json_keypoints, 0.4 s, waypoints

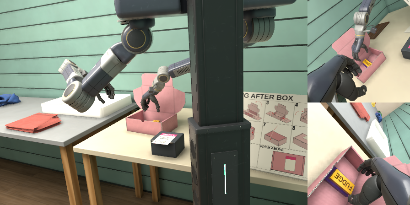R 558 161 122, 20 -14 -97, 59 81 1, 68, tips 15 5 125, 21 89 126, 4 88 125, -12 89 122, -28 91 109. L 435 381 235, 7 -24 -97, -50 83 -24, 35, tips 15 -22 124, 21 -72 125, 4 -72 125, -12 -72 121, -27 -74 109. Base. Camera -869 241 532, 97 -6 -25, -9 -99 -8
{"right": {"points": [533.5, 177.5, 237.9, 532.0, 125.6, 121.1, 583.9, 196.9, 122.1], "thumb": [15.1, 5.4, 124.7], "index": [20.7, 88.8, 125.8], "middle": [3.6, 88.5, 125.1], "ring": [-12.5, 89.1, 122.0], "little": [-27.7, 90.6, 108.8]}, "left": {"points": [427.1, 410.0, 351.1, 421.4, 404.2, 228.3, 449.0, 358.8, 241.4], "thumb": [15.1, -21.9, 124.0], "index": [20.8, -71.6, 125.2], "middle": [3.8, -71.7, 125.3], "ring": [-12.3, -72.0, 121.5], "little": [-27.4, -74.5, 109.5]}, "base": [0.0, 0.0, 0.000]}

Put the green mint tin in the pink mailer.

{"right": {"points": [438.9, 80.2, 313.9, 463.3, 29.1, 198.7, 481.8, 118.6, 199.1], "thumb": [15.2, 3.7, 124.6], "index": [20.6, 90.0, 125.7], "middle": [3.6, 89.9, 125.1], "ring": [-12.4, 90.4, 121.9], "little": [-27.9, 92.9, 108.3]}, "left": {"points": [426.9, 409.8, 351.3, 421.2, 404.3, 228.4, 449.0, 358.6, 241.5], "thumb": [15.1, -21.7, 124.0], "index": [20.8, -71.7, 125.2], "middle": [3.8, -71.4, 125.3], "ring": [-12.2, -71.9, 121.7], "little": [-27.1, -74.4, 109.4]}, "base": [-0.2, 0.0, -0.001]}
